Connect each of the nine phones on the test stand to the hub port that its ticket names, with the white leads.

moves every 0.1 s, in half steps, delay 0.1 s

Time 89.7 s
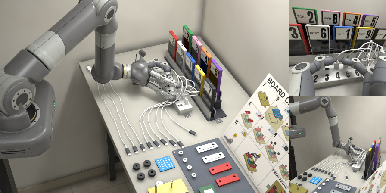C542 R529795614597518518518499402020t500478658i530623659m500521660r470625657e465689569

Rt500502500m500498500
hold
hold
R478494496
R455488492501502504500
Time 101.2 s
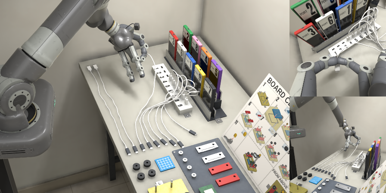C542 R504784629572570502482522404000t500489658i530624658m500507661r470623659e463667556

R552500483490484468500
R549502483490484468500
R545506484490484468500
R542508487490486468500
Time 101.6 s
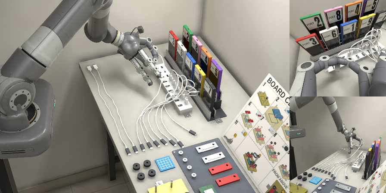C542 R516784626585552508499517401000t500489658i530624658m500507661r470623659e463669559

R539510489490486468500
R534514490489486470500e507544523
R529516490487486468500
R526518493489488470500
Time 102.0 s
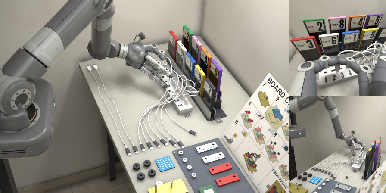C542 R525786623594531515513507401000t500489658i530624658m500507661r470623659e464677564

R520518498491490475500
R513516499494494484500
R506510497
hold
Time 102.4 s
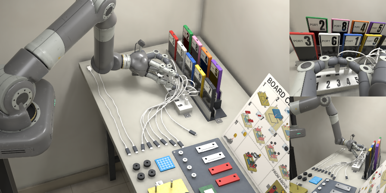C542 R529789623597517519520498402000t500489658i530624658m500507661r470623659e464687569

hold
R500500500500498500500
hold
hold
R500512500500496500500
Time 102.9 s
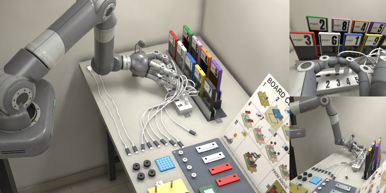C542 R529789623596517520521498402000t500489658i530624658m500507661r470623659e464687569

R501522499500494500500
R503520497
R504514499501498501500
R503510500
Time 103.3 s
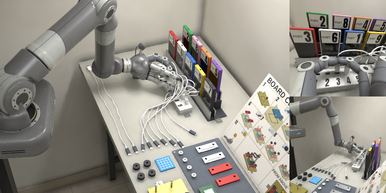C542 R529792623596517522523498403000t500489658i530624658m500507661r470623659e464689569

R501510499
R499512499500500500500
R497514497
R492518494
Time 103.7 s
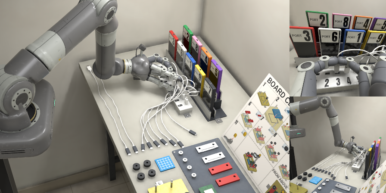C542 R529793623596517523524498403000t500489658i530624658m500507661r470623659e465690569

R486522491
R484530488r500505495
R484536488
R484542488
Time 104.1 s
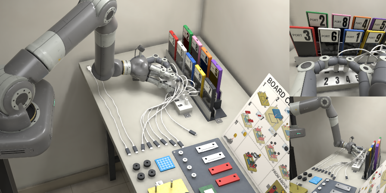C542 R529793622596515523524498403000t500489658i530624658m500507661r470623659e464691570

R485544492
R486544496
hold
R489544499
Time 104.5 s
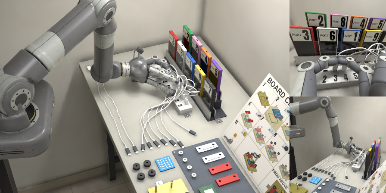C542 R528793620596515523524499403000t500489658i530624658m500507661r470623658e464691570

hold
hold
R490522501
R491504502
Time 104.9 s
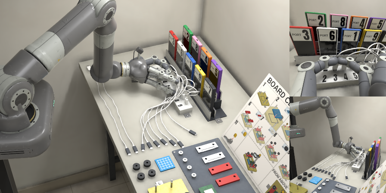C542 R527793620596515523524500403000t500489658i530624658m500507661r470623658e464691570

R505496512
R516490518
R514486512
R506484503
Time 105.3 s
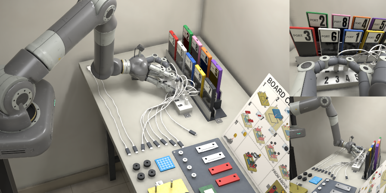C542 R528792622596517523524498403000t500489658i530624658m500506661r470624658e464689569

R500490500
hold
hold
R500508494
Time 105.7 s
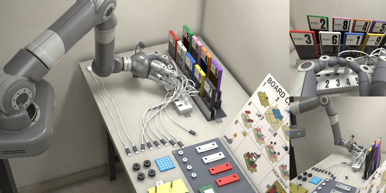C542 R529790623596517523524498403000t500489658i530624658m500506661r470624658e464687569

R498516489
R498512491
hold
hold
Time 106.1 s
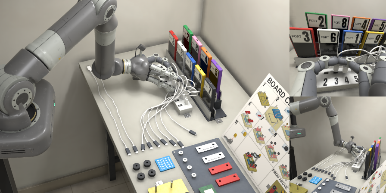C542 R529792622596517523524498403000t500489658i530624658m500506661r470624658e464689569

R499504499
R499506499
R501506499
R503508500
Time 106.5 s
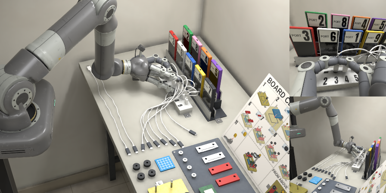C542 R529793621596517523524498403000t500489658i530624658m500506661r470624658e464689569

R503510500
R501510499
R499512499
R497514500
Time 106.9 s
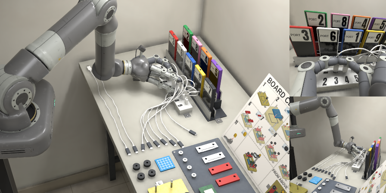C542 R529793621596517523524498403000t500489658i530624658m500506661r470624658e464690569

R493518498500502503500
R489522497
R485528495e504518502
R482534492
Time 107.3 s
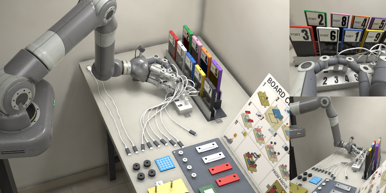C542 R529794621596516522523498403000t500489658i530624658m500507661r470624658e464690570

R485536492
R490534492
hold
R493532490498500504500
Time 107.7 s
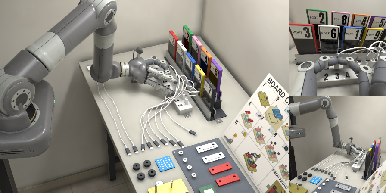C542 R527795621596515523523499403000t500488659i530624658m500507661r470624658e465693570

hold
hold
R497516494t500494499i500501499m500508498r500503497
R501504499t500489500m500514498
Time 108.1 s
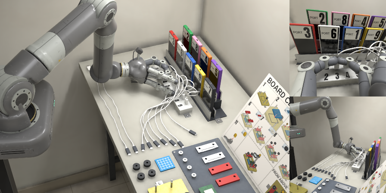C542 R527795621596515523523499403000t500488659i530624658m500506661r470624658e464693570

R500500500t500488500m500517498
Rt500490500m500512501
R496496498t500497499m500502501
Rt500501500m500497501r500503497
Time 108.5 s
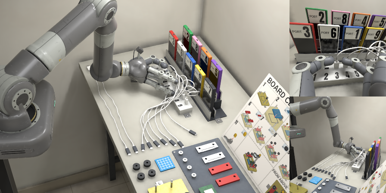C542 R527795621596518522523498403021t500477658i530623658m500521659r470624658e464691570

R499500499t500503500
hold
Rr500503498
R500500500
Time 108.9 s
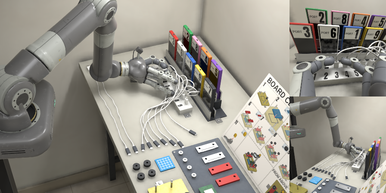C542 R526795621596517523523498403015t500479658i530623658m500518660r470623658e464691570

R496498498r500501499
R476494495
R455490492501502504500
R454486493503510516500
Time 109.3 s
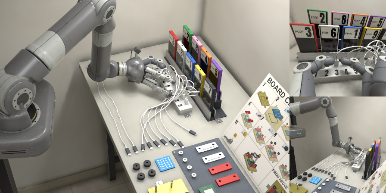C542 R523794620596518523523499403015t500480658i530623658m500518660r470625657e463690570

R459488496507516526500
R463488498508520530500
R462488499510520532500
R460486501508520530500
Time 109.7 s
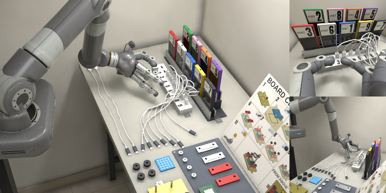C542 R513792619593535513511507401015t500480658i530623658m500518660r470625657e461681568

R462486499507520532500e507462472
R463488501507520532500
R462488502507520532500
R460488504508520530500
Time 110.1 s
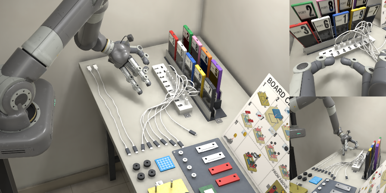C542 R504790619583556502493514401015t500480658i530623658m500518660r470625657e462672562

R459488505508522530500
R459490505508522530500
R456492508508520530500
R456492510508522530500e511494482
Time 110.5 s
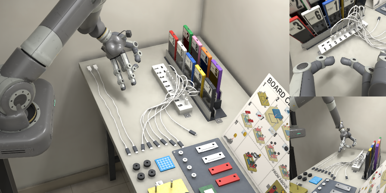C542 R494788620568573494474517405015t500480658i530623658m500518660r470625657e462666558

R454494512507522529500e514500485
R454498515507522529500
R451498517510524529500
R448500520509524527500
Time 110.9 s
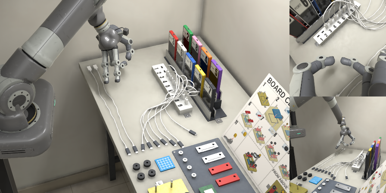C542 R483787623549587489454515412015t500480658i530623658m500518660r470625657e464665555

R449502521509524527500
R448506526511524527500
R448508526510524526500
R446510527511524525500e517522501
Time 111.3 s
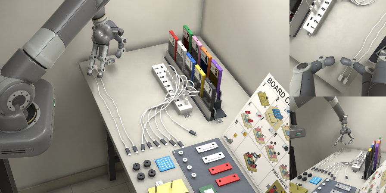C542 R471788628528595489436510424015t500480658i530623658m500518660r470625657e465667555

R448514528513524526500
R452516527513524526500
R456516526513526523500
R459516526513526523500
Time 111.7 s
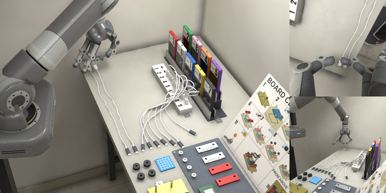C542 R459791635508600494422502438015t500480658i530623658m500518660r470625657e469672555

R463518522516524523500
R472522514516524523500
R478522509516524523500
R487520506513518518500
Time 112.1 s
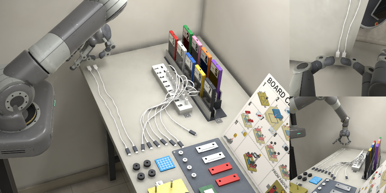C542 R451795640490599505411494454015t500480658i530623658m500518660r470625657e473676553

R494518503509510510500
R499510501505504506500
R500502500
hold
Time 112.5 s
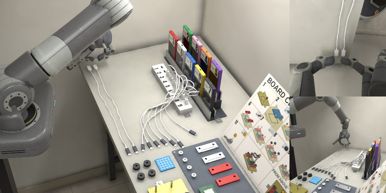C542 R450798641483598512409489461015t500480658i530623658m500518660r470625657e477679550

R499500499500500500500
R500506497
R508536488500502500500
R512566481
R509562486
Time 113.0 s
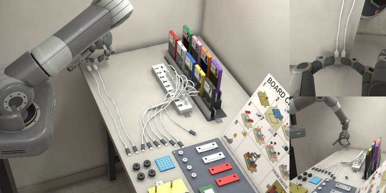C542 R450802640484598512409489461015t500480658i530623658m500518660r470625657e478681550

R502536496
R499514499
R499504499
hold
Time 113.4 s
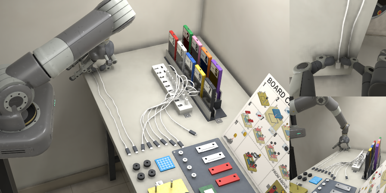C542 R451811638483598512408489461015t500480657i530623658m500518660r470625657e479685551

hold
Rt500504501m500495500
R499502499500500500500
Rm500495500
Rt500503501m500495500
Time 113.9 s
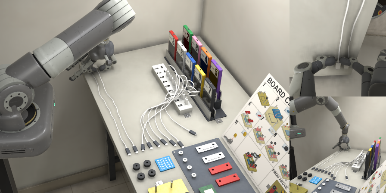C542 R451811638484598512408490461009t500483657i530623658m500515660r470625657e479685551

Rt500503500m500495500
Rt500503500m500495500
Rt500504500m500496500
Rm500497500
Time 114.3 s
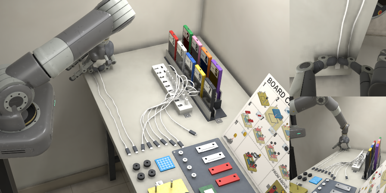C542 R451811638484598512408490461000t500486657i530623658m500509660r470625657e479685551

Rt500499500m500499499
Rt500506496i500499500m500487492r500497502
Rt500513491i500496503m500476483r500494505
Rt500519487i500493506m500469475r500493506
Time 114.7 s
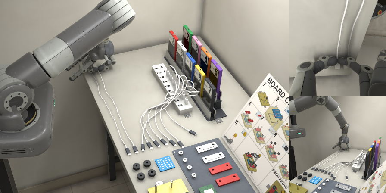C542 R451811638484598512408490461000t500487657i530623659m500509660r470624657e479685551

Rt500517489i500493506m500472478r500492506
Rt500514491i500492506m500476483r500492506
Rt500511494i500491506m500480487r500492506
Ri500509493r500511491
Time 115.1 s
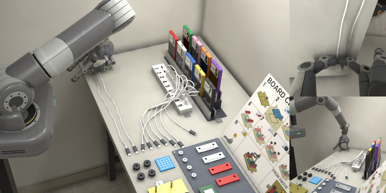C542 R451811638484598512408490461000t500488657i530613667m500507660r470615665e479685551

Ri500509493
Ri500511491
Ri500510491
hold
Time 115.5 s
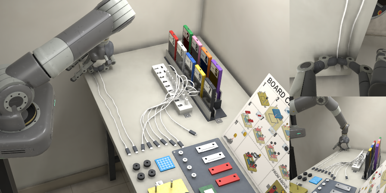C542 R451811638484598512408490461000t500488657i530618663m500507660r470624657e479685551

hold
hold
hold
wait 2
R503484500499496496500
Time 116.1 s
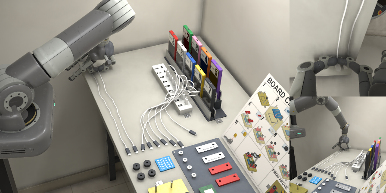C542 R451811638484598512408490461000t500488657i530626656m500507660r470626656e479685551

R506470500498490491500
R506464500495482486500
R510468499493476480500e475476517
R514470501491474475500e471474518
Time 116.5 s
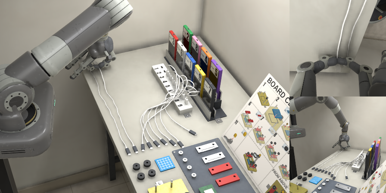C542 R452806638489599509411495454000t500488657i530626656m500507660r470626656e476681552

R516474499491474475500
R520474498493474474500
R524474497493474474500
R526474496493474474500
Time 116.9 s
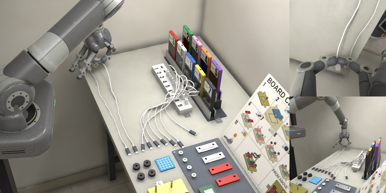C542 R457800637507600503423507437000t500488657i530626656m500507660r470626656e470675556

R529476496493474474500
R534478496494474473500
R538478495494474473500
R538478495494474473500
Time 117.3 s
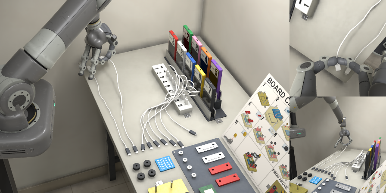C542 R464794637526597501439518422000t500488657i530626656m500507660r470626656e465670558

R543480494496476471500
R543482494496476471500e489486499
R547482493496478471500
R553484493494478470500
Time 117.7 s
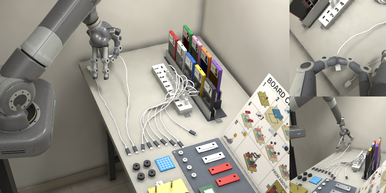C542 R473790635545589505461525412000t500488657i530626656m500507660r470626656e461666558

R556486493494478470500
R557488492494480470500
R561488490496480469500
R563490492495482467500e501506504
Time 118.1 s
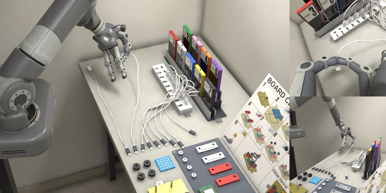C542 R486786634563577511482527406000t500488657i530626656m500507660r470626656e459664558

R564492493495484467500
R566496492493484466500
R567498491493486466500
R566502492492488467500
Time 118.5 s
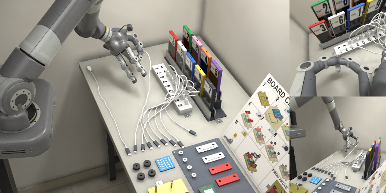C542 R501784633578560517502525403000t500488657i530626656m500507660r470626656e459666560

R565504495490488466500
R560508495489490464500e509548527
R554512494489492464500
R548518497488494465500
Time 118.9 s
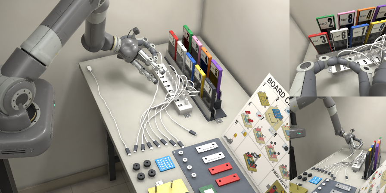C542 R516784631589540521516515402000t500488657i530626656m500507660r470626656e460673564

R540522499486494467500
R527522500489496475500
R518518500492498485500
R508510500496500493500
